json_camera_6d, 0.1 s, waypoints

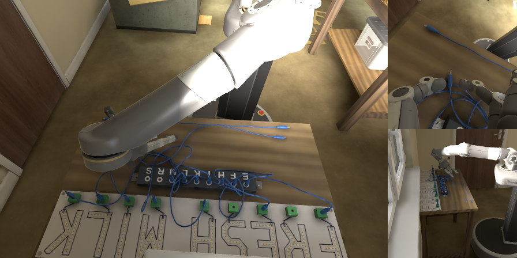R -190 44 705, -8 5 100, 93 -35 9, 24, tips 0 -25 158, 30 125 157, 0 22 160, -30 123 158. Base. Camera 645, 2 -58 -82
{"arm": {"position": [-0.190, 0.044, 0.705], "rotation": [-0.356, -0.934, 0.017, 0.931, -0.353, 0.090], "gripper": 0.024, "thumb": [0.000, -0.025, 0.158], "index": [0.030, 0.125, 0.157], "middle": [0.000, 0.022, 0.160], "ring": [-0.030, 0.123, 0.158]}, "base": [0.000, 0.000, 0.000]}

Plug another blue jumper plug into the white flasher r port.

{"arm": {"position": [-0.190, 0.048, 0.711], "rotation": [-0.362, -0.932, 0.021, 0.929, -0.358, 0.091], "gripper": 0.023, "thumb": [0.000, -0.026, 0.158], "index": [0.030, 0.125, 0.157], "middle": [0.000, 0.022, 0.160], "ring": [-0.030, 0.125, 0.157]}, "base": [0.000, 0.000, -0.001]}
